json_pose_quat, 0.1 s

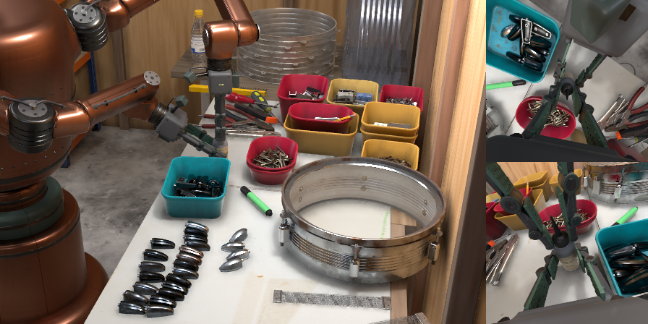R 411 474 55, 48 68 -56, 82 -57 1, 40. L 414 478 118, 0 0 -100, -88 48 0, 27. Camera 1869 -443 941, -73 50 -47, 56 83 0
{"right": {"position": [0.411, 0.474, 0.055], "rotation": [0.215, -0.783, -0.409, -0.418], "gripper": 0.040}, "left": {"position": [0.414, 0.478, 0.118], "rotation": [0.001, 0.511, -0.860, 0.000], "gripper": 0.027}}

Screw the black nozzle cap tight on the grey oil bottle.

{"right": {"rotation": [0.219, -0.779, -0.416, -0.415], "gripper": 0.031}, "left": {"position": [0.413, 0.477, 0.118], "rotation": [0.001, 0.502, -0.865, 0.001], "gripper": 0.000}}
